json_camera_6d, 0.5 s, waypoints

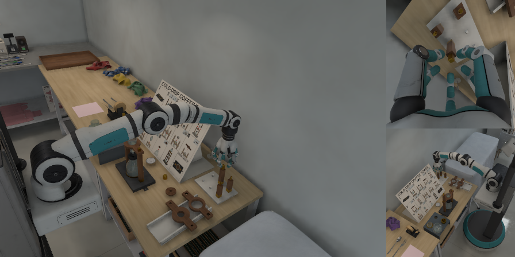R 160 170 1326, -6 84 54, -58 -47 66, 49, tips 0 -32 146, 31 -10 146, 19 26 147, -19 27 147, -31 -10 146. Base. Camera 1012, 6 -84 -54
{"arm": {"position": [0.160, 0.170, 1.326], "rotation": [-0.810, 0.273, -0.520, -0.584, -0.468, 0.663], "gripper": 0.049, "thumb": [0.000, -0.032, 0.146], "index": [0.031, -0.010, 0.146], "middle": [0.019, 0.026, 0.147], "ring": [-0.019, 0.027, 0.147], "little": [-0.031, -0.010, 0.146]}, "base": [0.000, 0.000, 0.000]}

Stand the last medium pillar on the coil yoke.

{"arm": {"position": [0.156, 0.217, 1.357], "rotation": [-0.810, 0.273, -0.519, -0.584, -0.468, 0.664], "gripper": 0.019, "thumb": [0.000, -0.015, 0.143], "index": [0.012, -0.003, 0.141], "middle": [0.007, 0.009, 0.141], "ring": [-0.007, 0.009, 0.141], "little": [-0.012, -0.004, 0.141]}, "base": [0.000, 0.000, 0.000]}
